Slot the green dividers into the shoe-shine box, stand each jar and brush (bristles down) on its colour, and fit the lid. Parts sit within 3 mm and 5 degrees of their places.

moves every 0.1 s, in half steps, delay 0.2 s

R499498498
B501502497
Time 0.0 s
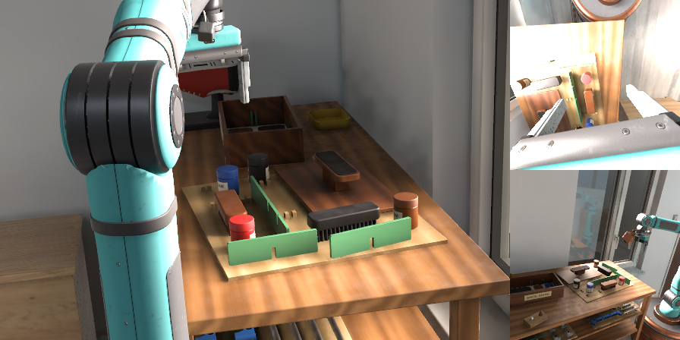C519 R471590600500600500405500470110

B502507491
B504515481
B506523470
B509531460
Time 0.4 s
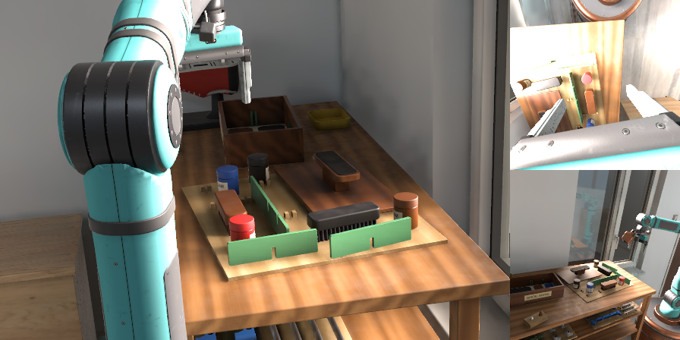C519 R472590600500600500404500472110

B511538451
B514544443
B516550435
B518554428
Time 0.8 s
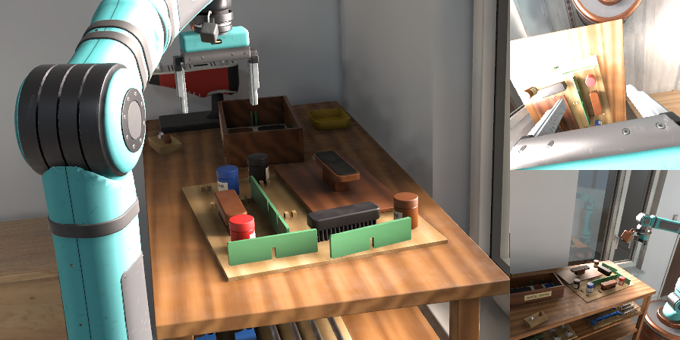C519 R476590597500600500401500485110

B519558423
B521562419
B522565415
B522566413
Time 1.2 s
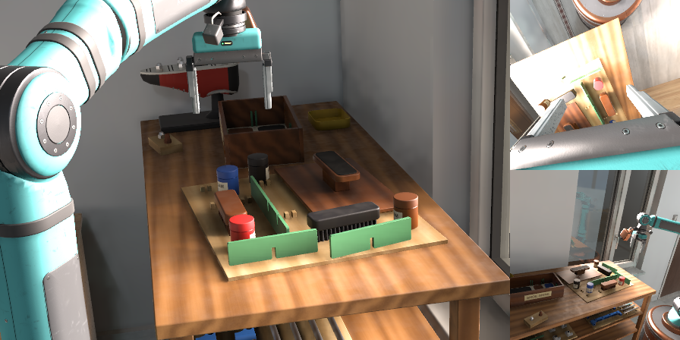C519 R482590592500600500400500506110

B522566412
B523566413
B523565414
B521563417
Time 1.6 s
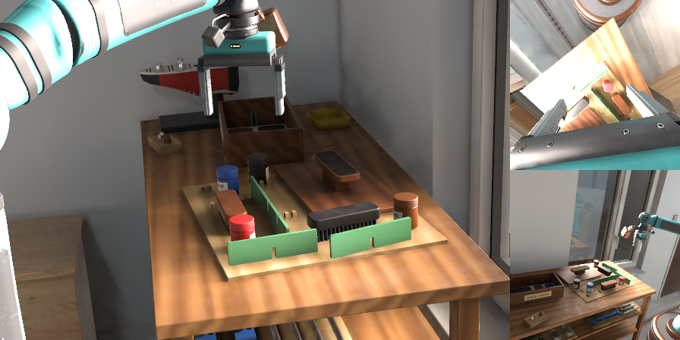C519 R486590584500600500405500530110

B519559421
B518555427
B517551433
R499498498 B515546440
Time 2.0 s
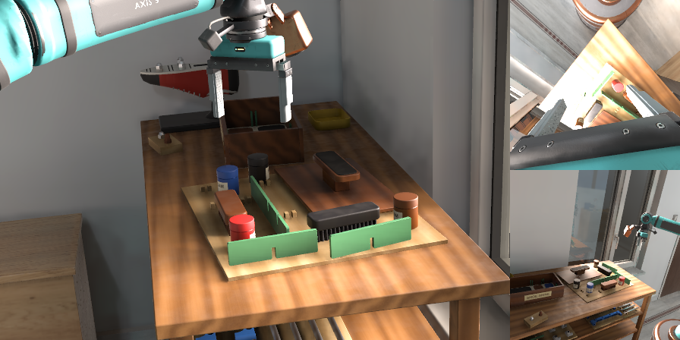C519 R489589576500600500414500550110

B512539448
B509532458
B507525467
B505518477
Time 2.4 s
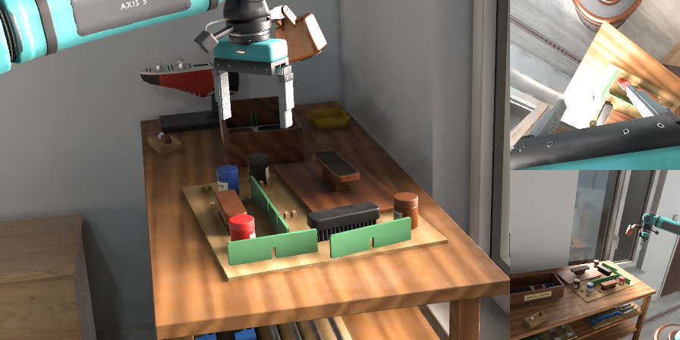C519 R490590571500600500422500563110

B503510487
B502505495
B505507497
B511516495
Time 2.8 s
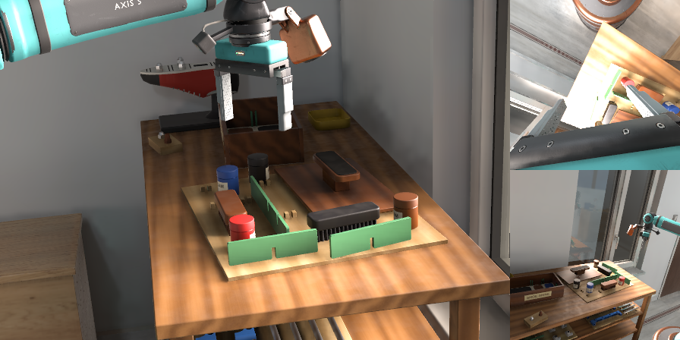C519 R490589569500600500425500566110

B517526491
B523535487
B528542484
B533548482
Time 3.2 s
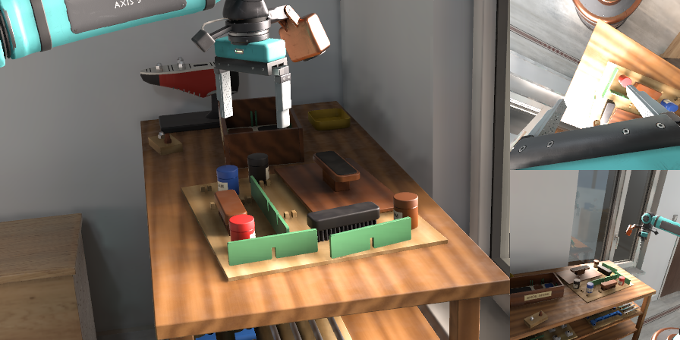C519 R489590577500600500427500568110

B537552480
B539556478
B541559477
B542561477
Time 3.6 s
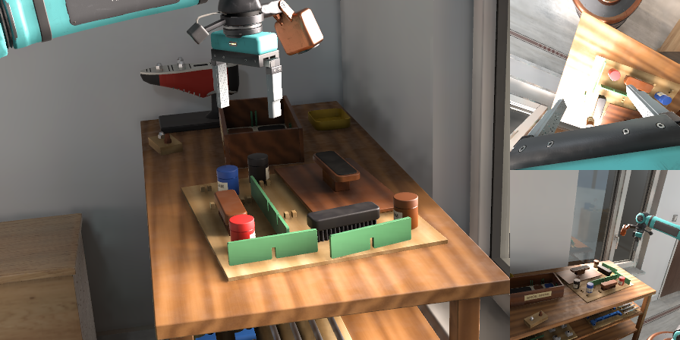C519 R487590594500600500431500572110

B542560477
B540558478
B538555479
B535551480
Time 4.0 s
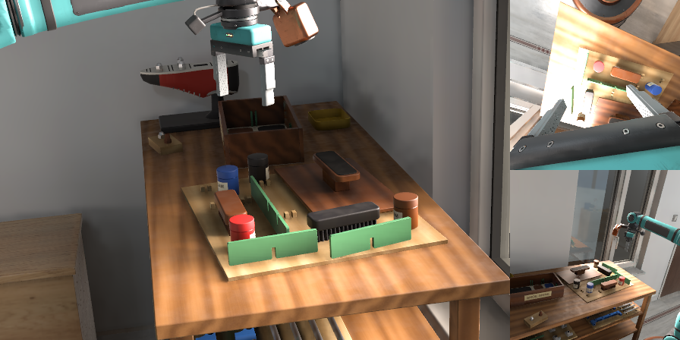C519 R485590614500600500435500576110

B531545482
B526538485
B521531489
B515522492
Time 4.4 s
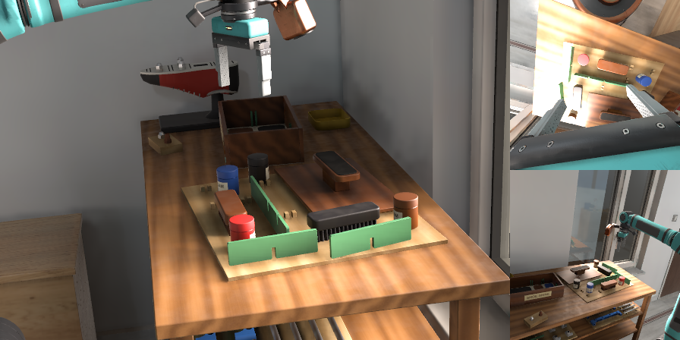C519 R485590630500600500439500579110

B509513495
hold
hold
hold
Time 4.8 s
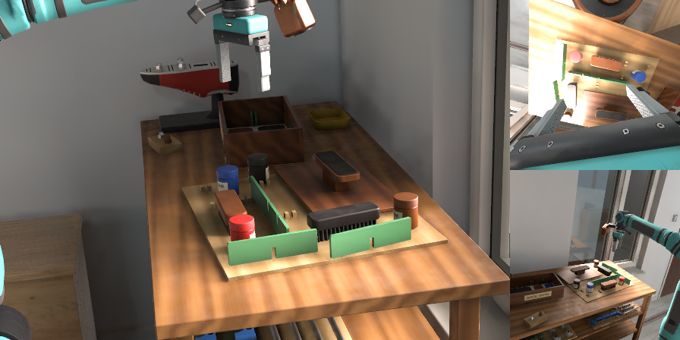C519 R485589635500600500441500580110

hold
hold
hold
hold
R500512504501492497460
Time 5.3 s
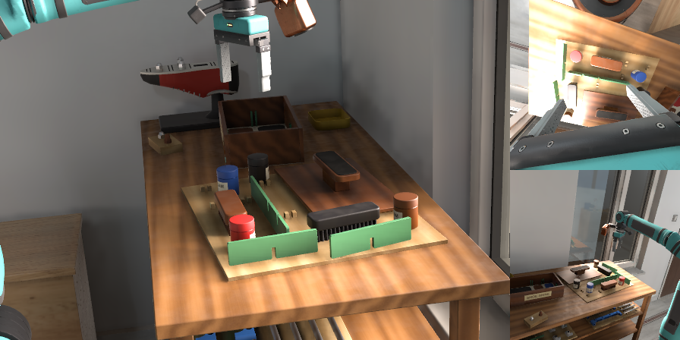C519 R486590635500600500441500580110

R502530508503482496460
R507548514505470493460
R508560516507460492460
R510564520511454490475
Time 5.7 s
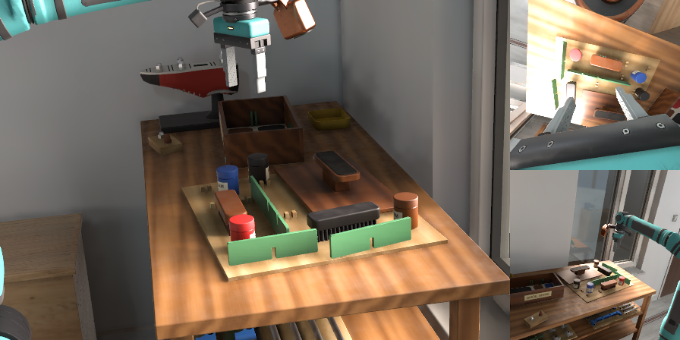C519 R486593635501600501435500576055

R510568520511450490500
R509570522512450492500
R509570522512450492500
R509570522513450494500
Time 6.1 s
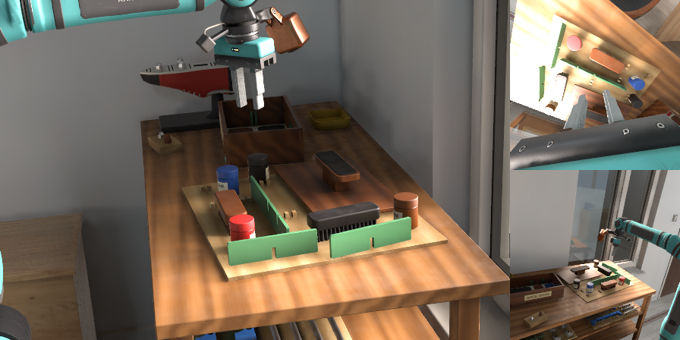C519 R488603638505600507418500558030

R508570521514450493500
R508570521515450495500
R506570522515450495500
R506570522513450496500
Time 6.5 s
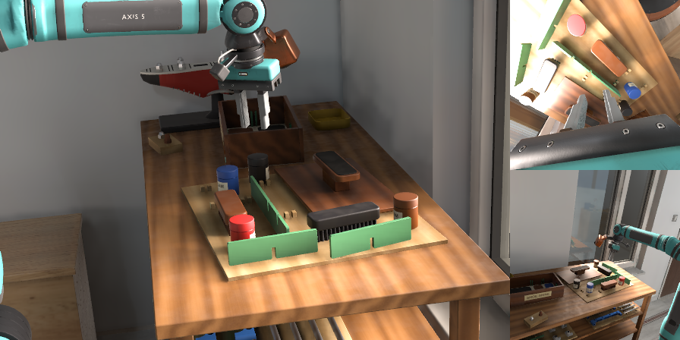C519 R490614642505599515406500534030

R506568522514450497500
R505568520514450497500
R505568520515450499500
R503564519513454500500
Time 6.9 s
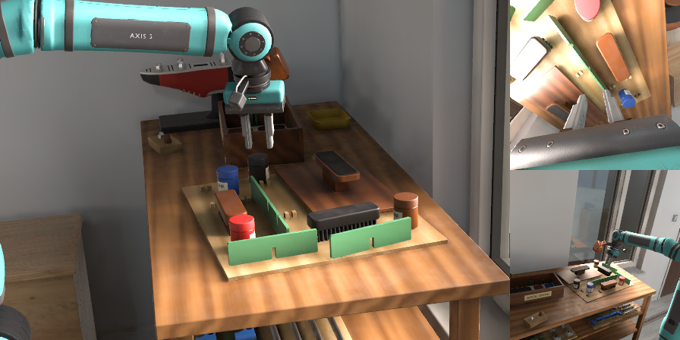C519 R491625645502597523400500508030

R502558517512458501500
R502548513510466502500
R500540509507476501500
R501528506
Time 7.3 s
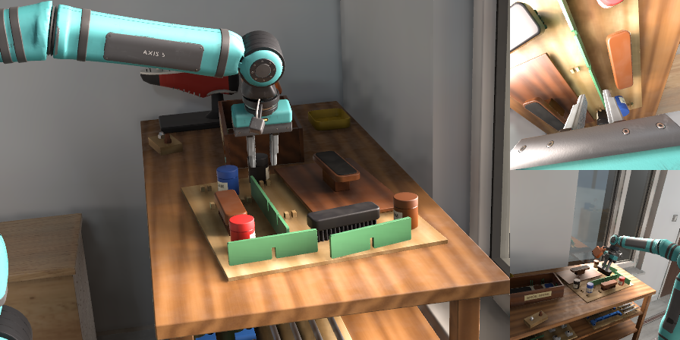C519 R492635648496596529401500485030

hold
hold
R496498502500498500500
hold
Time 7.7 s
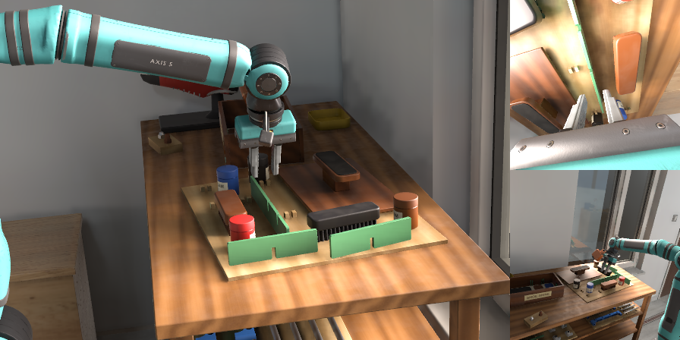C519 R492638648494595531402500480030

hold
R498518501
R498540501
R498564501
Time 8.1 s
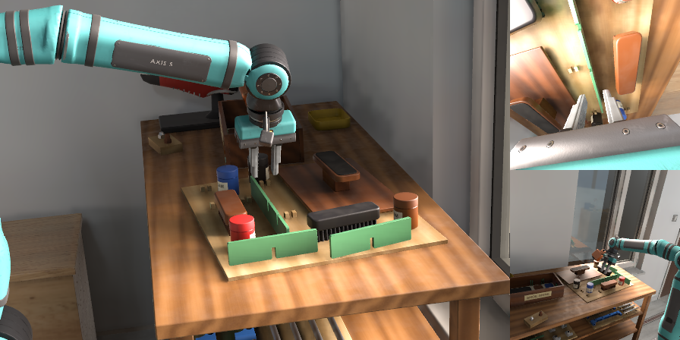C519 R492639649493595531402500479030

R498574501
R498572501
R498564501
R498548501
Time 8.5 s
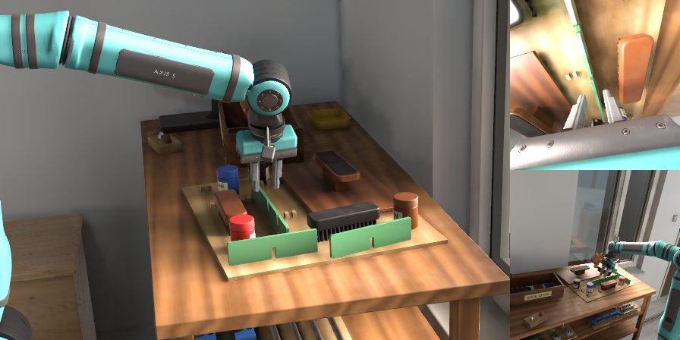C519 R492649649493595531402500479030

R496534500
R496520500
hold
R498502501
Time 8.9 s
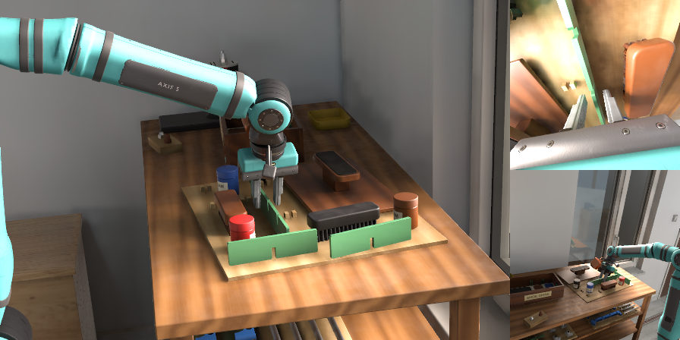C519 R492656649493595531402500479030

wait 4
R497496499
R496494500
hold
hold
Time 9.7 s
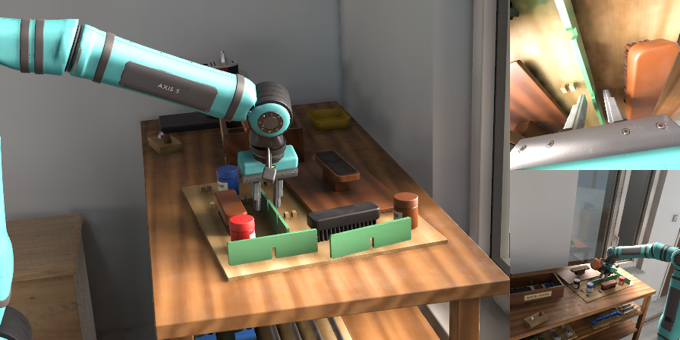C519 R492656649493595531402500479030

hold
hold
R498498501500500500470
hold
hold
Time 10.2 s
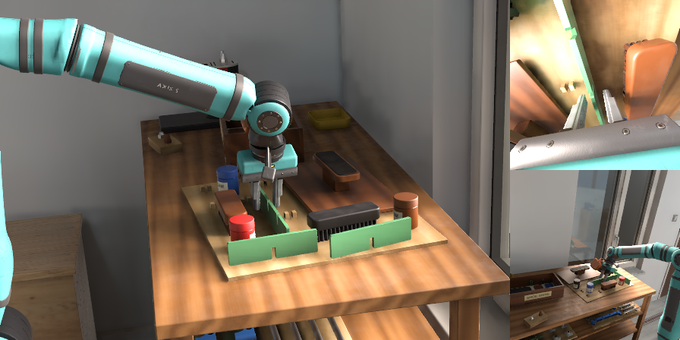C519 R492656649493595531402500479020

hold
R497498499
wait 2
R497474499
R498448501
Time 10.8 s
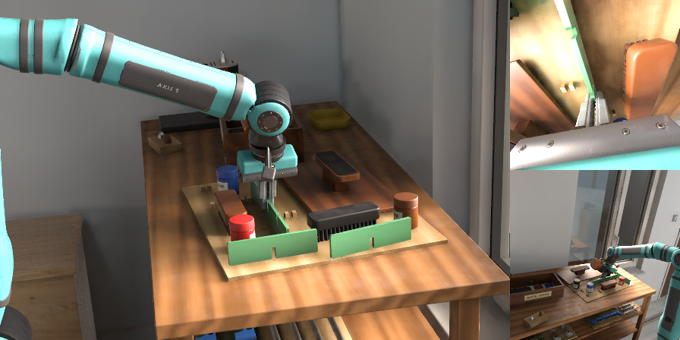C519 R492656649493595531402500479005

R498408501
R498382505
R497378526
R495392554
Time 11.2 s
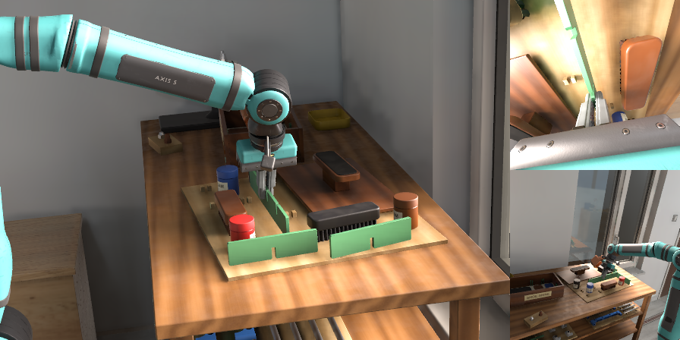C519 R492646649493595531402500479006

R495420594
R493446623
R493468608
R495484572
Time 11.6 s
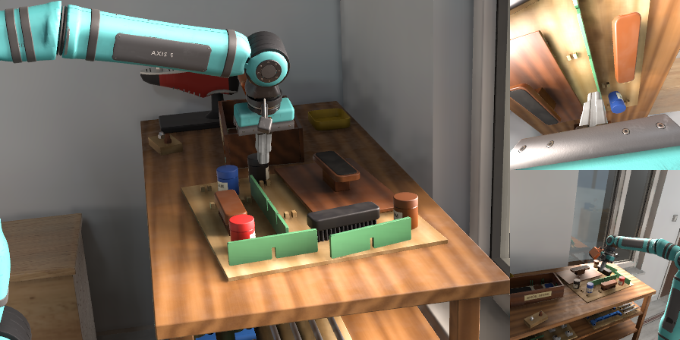C519 R492632660493595530402500479000

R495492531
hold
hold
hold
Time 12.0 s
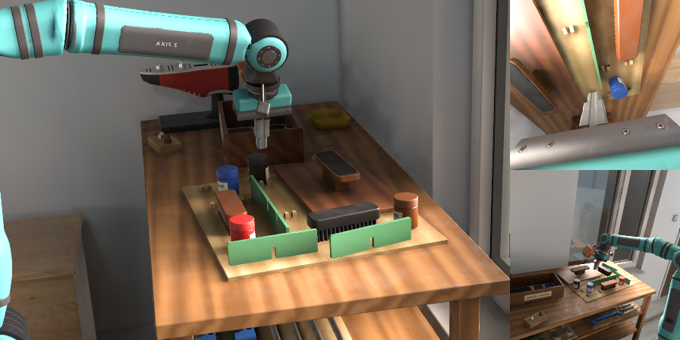C519 R491630669493595530402500479000

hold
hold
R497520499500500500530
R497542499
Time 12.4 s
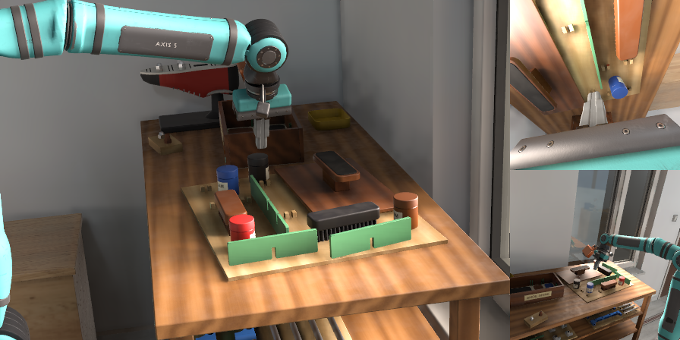C519 R491630669493595531402500479000

R499550498
R498540492
R500512469
R500490440
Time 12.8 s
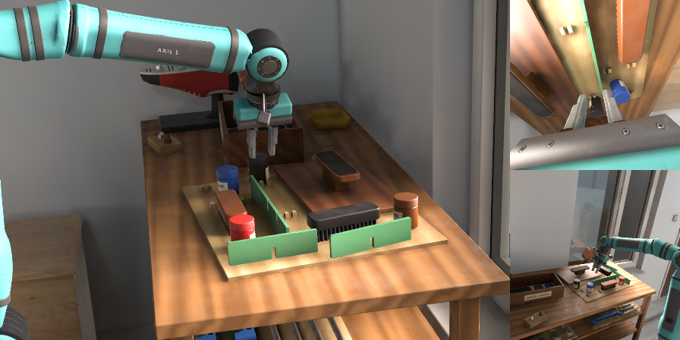C519 R491637668493595531402499479030

R503482414
R502490403
R503506414
R501518437
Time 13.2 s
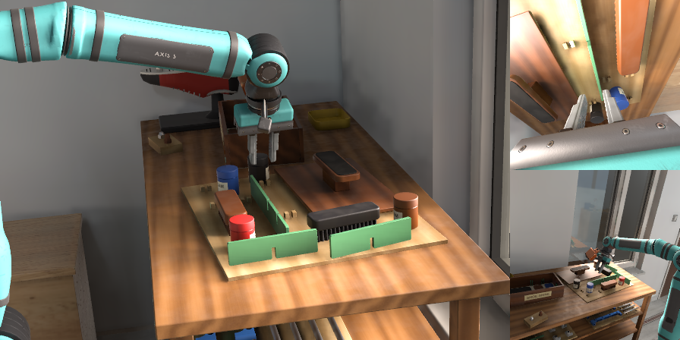C519 R492636658493595531402500479030

R500516464
R498510483
hold
hold
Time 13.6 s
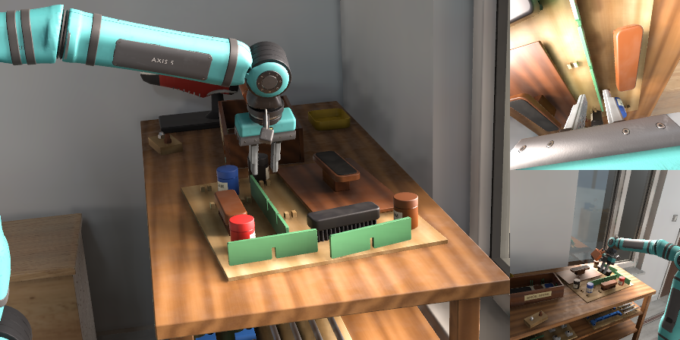C519 R492638650493595531402500479030

hold
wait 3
R498518501
R497540499
R497564499
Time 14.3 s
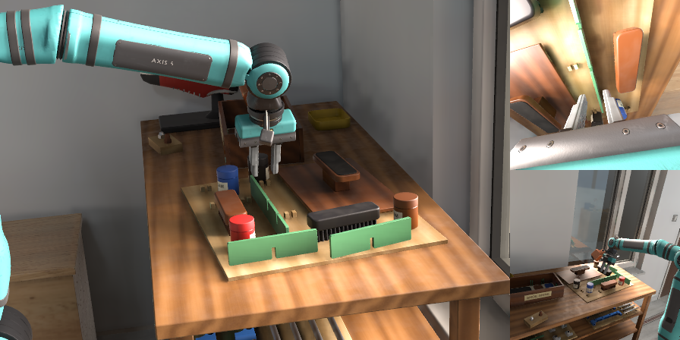C519 R492638650493595531402500479030

R497576499499502498500
R497572499
R497564499
R498548501
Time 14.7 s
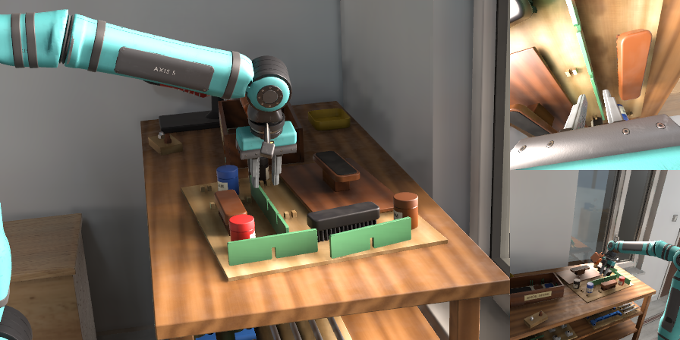C519 R492647650493595531402500479030

R497534499
R498520501
hold
hold
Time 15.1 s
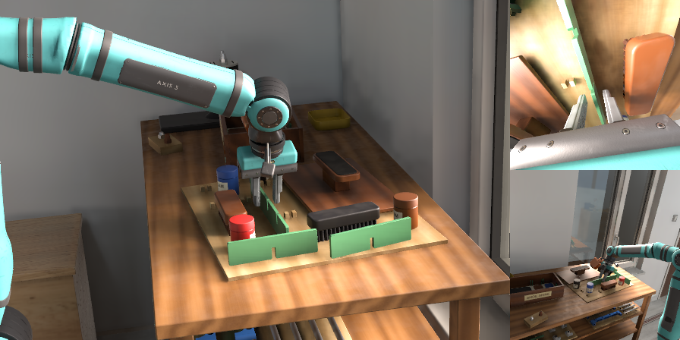C519 R492655650494595530402500480030

hold
hold
R497496499500500500470
hold
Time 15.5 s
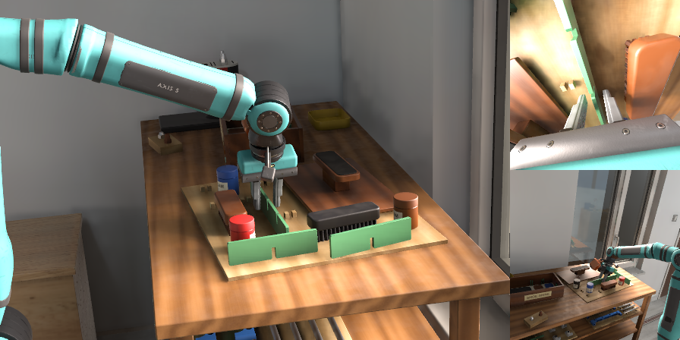C519 R492656650494595530402500480030

hold
R498498501
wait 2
R497474499
R497448499
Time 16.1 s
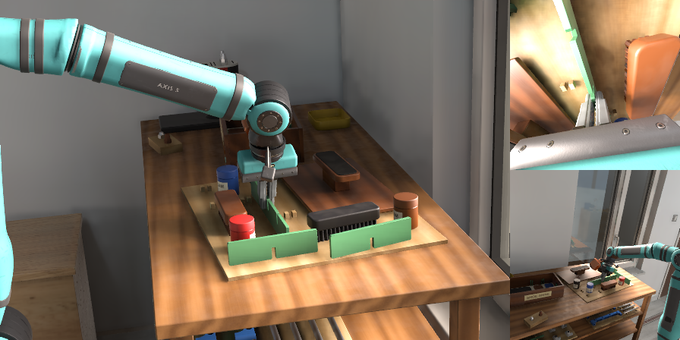C519 R492656650494595530402500480005

R497410499
R497384504
R497380526
R497392553
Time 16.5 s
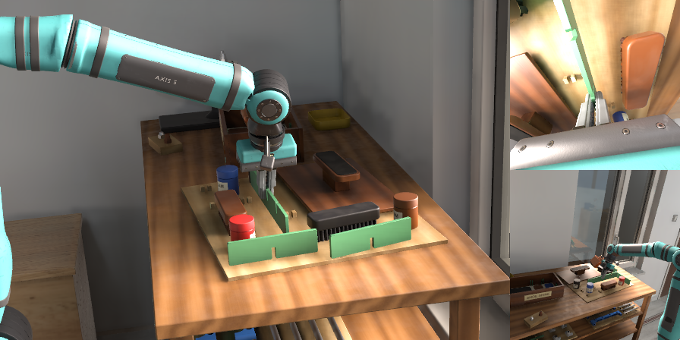C519 R492646650494595530402500480005

R494420592500498500500
R493444623
R491468647
R492482657
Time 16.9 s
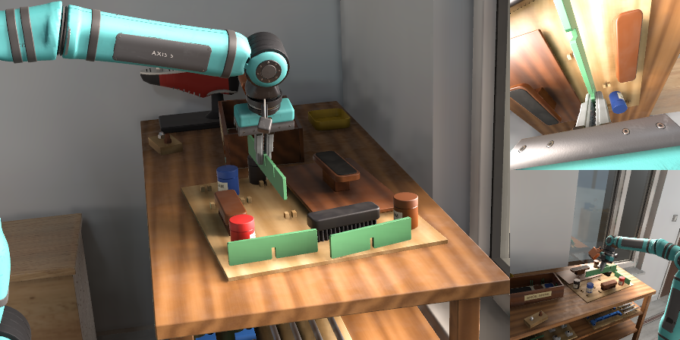C519 R492633660494595530402500479005

R492490662
R490494663
R490496663
R490498663503498501500
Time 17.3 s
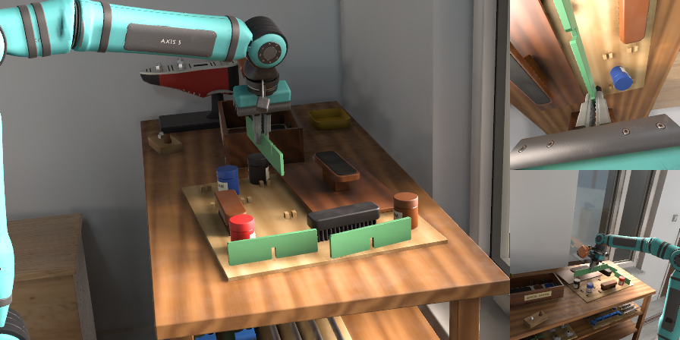C519 R492630684494595530402500479005

R490498663
R490500663
R490500663
R492498662
